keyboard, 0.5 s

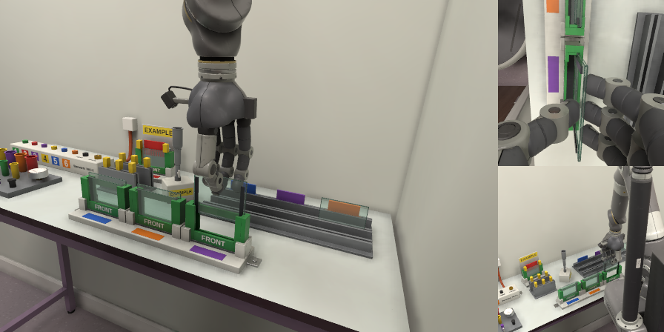R -41 183 491, 5 99 11, 37 -12 92, 0, tips 0 -12 175, 30 9 177, 0 9 178, -30 9 177. Camera 328, 2 30 95, 100 -7 0

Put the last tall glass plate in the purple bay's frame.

> d1 f37 w3 thumb 0 -2 1 ring 0 1 1
